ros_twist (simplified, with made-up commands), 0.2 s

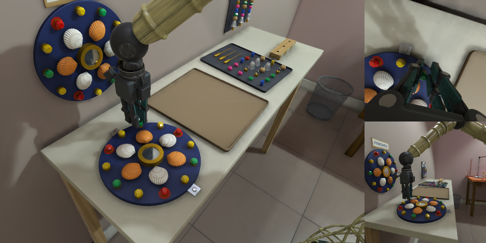R 912 -30 44, 1 0 -100, -34 -94 -1, 18. Base. Camera 631 418 523, 21 -70 -69, -93 -35 6

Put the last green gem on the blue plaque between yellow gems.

twist: {linear: {x: 0.001, y: -0.001, z: -0.027}, angular: {x: 0.00, y: 0.00, z: 0.00}}
gripper: {position: 0.000}
cmd_vel: {linear: {x: 0.000, y: 0.000}, angular: {z: 0.00}}
